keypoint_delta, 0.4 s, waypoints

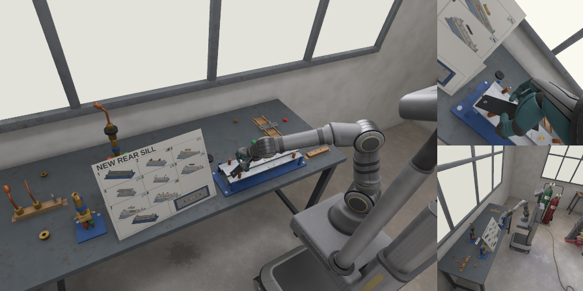R 146 811 773, 0 100 0, -43 0 90, 18, tips 14 16 91, 15 56 92, 5 38 53. Base. Camera 960, 4 67 74, 100 -7 0

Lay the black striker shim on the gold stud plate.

R500500500493500514506500486t500502498i501494497m500500500 B503420500
